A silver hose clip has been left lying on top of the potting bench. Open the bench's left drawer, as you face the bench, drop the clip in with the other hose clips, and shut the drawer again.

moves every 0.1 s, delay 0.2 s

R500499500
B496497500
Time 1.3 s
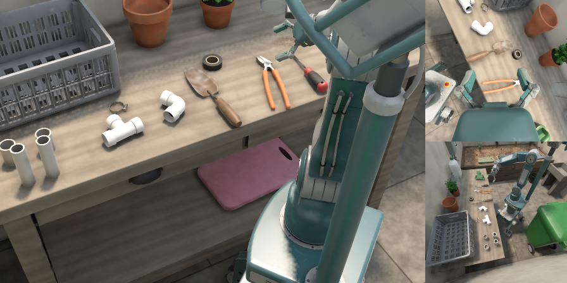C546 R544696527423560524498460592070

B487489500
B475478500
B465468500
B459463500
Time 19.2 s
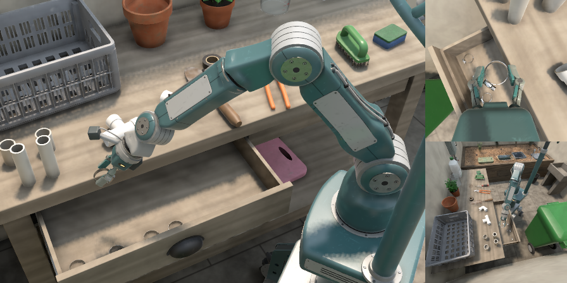C546 R437748457432573500498498600041

R496549495499511499500
R498549500499510499500
R499547502499509499500
R500540503499506499500
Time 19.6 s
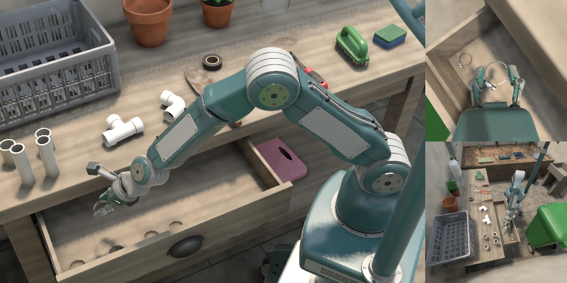C546 R435767453434575509513499599041

R501531503500504499500
R502523503
R502516501500501500516
R502509501
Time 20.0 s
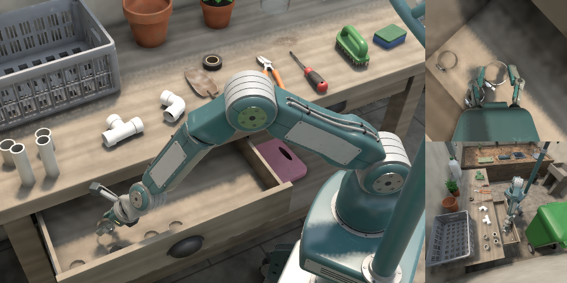C546 R434787454437576515523499597041

R501503500
hold
hold
hold
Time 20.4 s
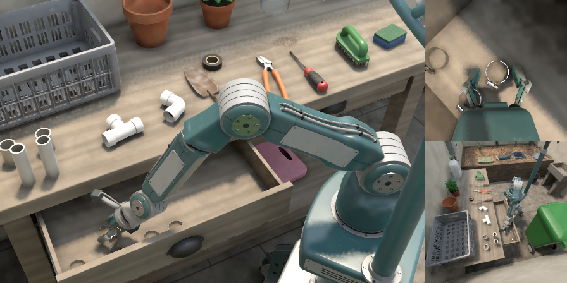C546 R435791454437576515523500597057

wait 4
R502499502
hold
hold
hold
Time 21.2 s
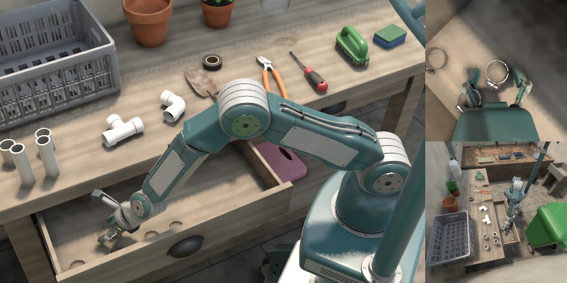C546 R435791454437576515523500597057

R503484499
R505469496502500502460
R509458490505500504460
R513454484509501505460
R517453477513501507460
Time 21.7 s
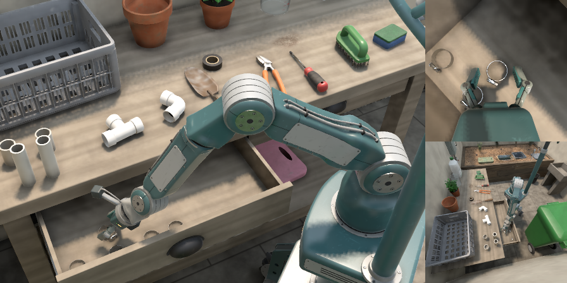C546 R436783453436574517523498597054

R521458472515502508466
R524463468515503507500
R525468465514504506500
R528477461514505505500
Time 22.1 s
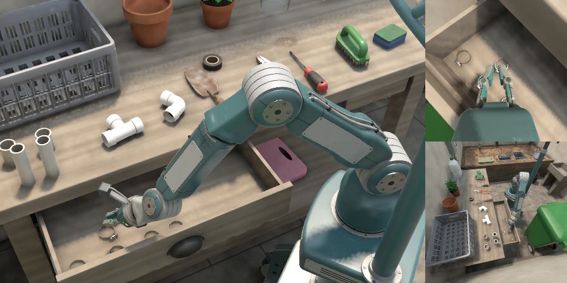C546 R442766444430565530526484595002

R531488459515505504500
R533503461515505502500
R533516465516505501500
R531529472517504500500
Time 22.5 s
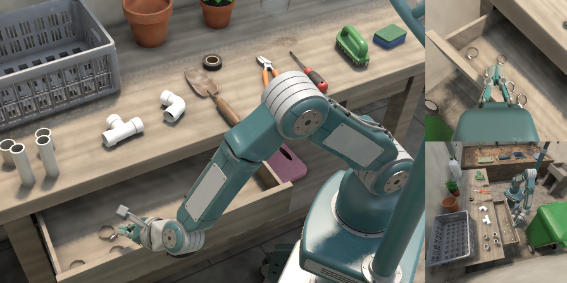C546 R455756425428550549534464587000

R528537480517504500500
R524542491516504500500
R520543501514504499500
R512538510511503499500
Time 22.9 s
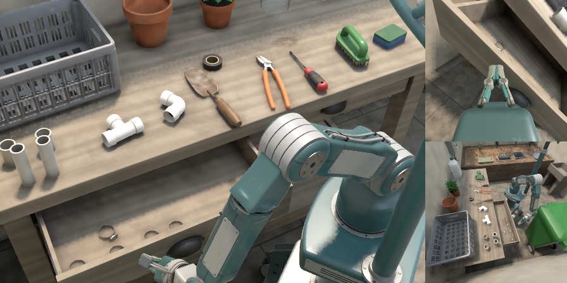C546 R468770414432535564539444573000

R506530515509502499500
R501519518506501499500
R497510518503501500500
R495503517
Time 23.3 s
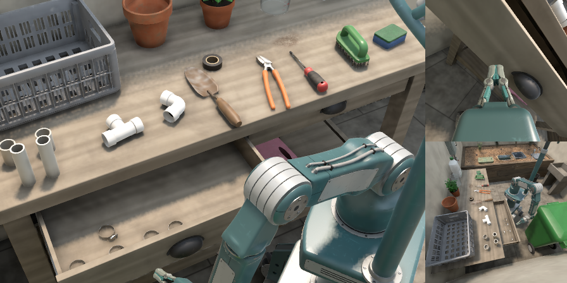C546 R473786418435526572541432561000

R494500516
R493498517500500500500
R490498520
R485498530
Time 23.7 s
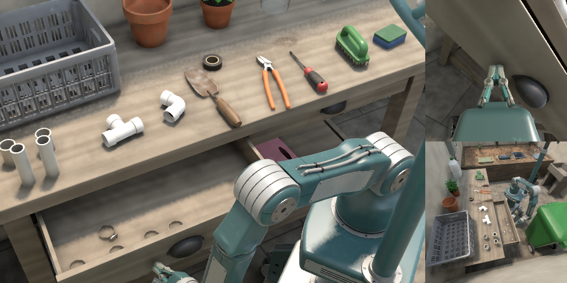C546 R470788425435524572541431560000

R478498544
R474498551
R474498552
R474498552
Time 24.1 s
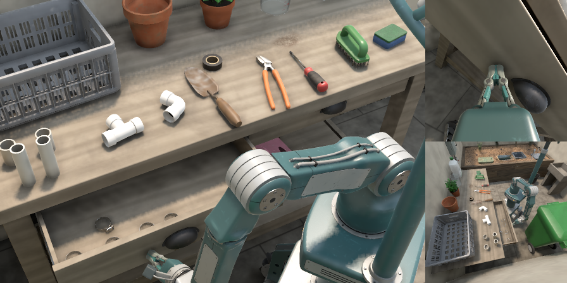C546 R465788435435525572541431560000

R473498553
R473498553
R474498552
R474498551
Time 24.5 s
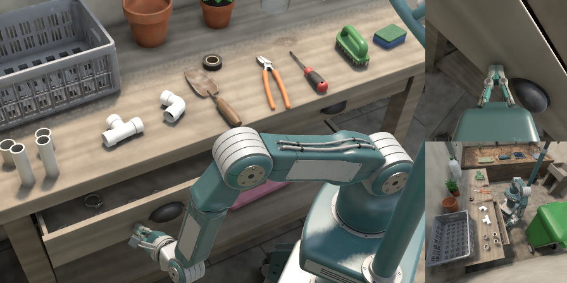C546 R454788457436525572541431560000

R475498549
R479498541
R484498531
R489498521
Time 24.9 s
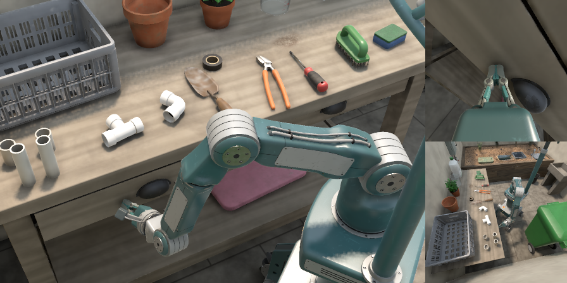C546 R444788477436525572541431560000

R492498516
R493498513
R494498512
R494498512
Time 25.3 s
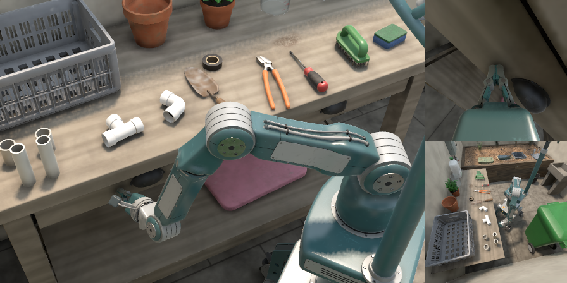C546 R441788483436525573541431560000

R494498511
hold
R495498509
hold
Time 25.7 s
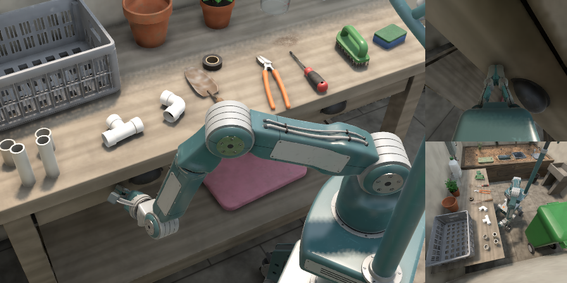C546 R440788485436525573541431560000

hold
R501497499
R507496487500499501540
R515492472500499500540
R519486463500500500540
R520482461500500500540
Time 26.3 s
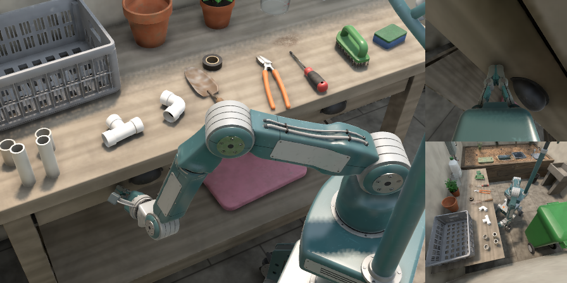C546 R441788483436524572541431560000

R520482463500500500540
R516486472500500500531
R511490481
R506493491
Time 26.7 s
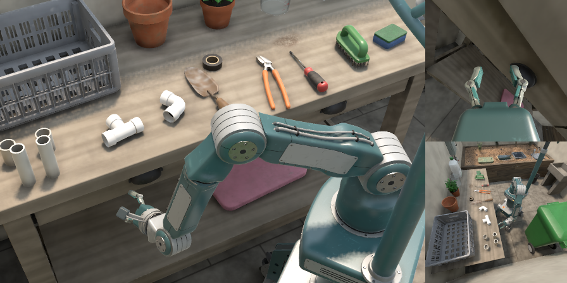C546 R449781467435525572541431560056

hold
R501498500
hold
hold
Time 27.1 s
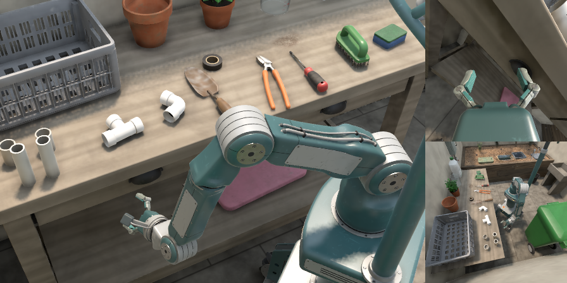C546 R452779461435525572541431560070

hold
hold
hold
hold
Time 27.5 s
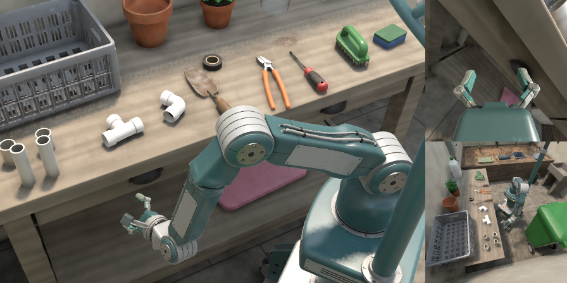C546 R452779461435525572541431560070

hold
hold
hold
hold
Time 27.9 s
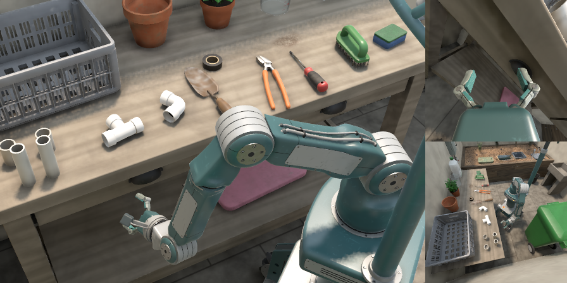C546 R452779461435525572541431560070

done
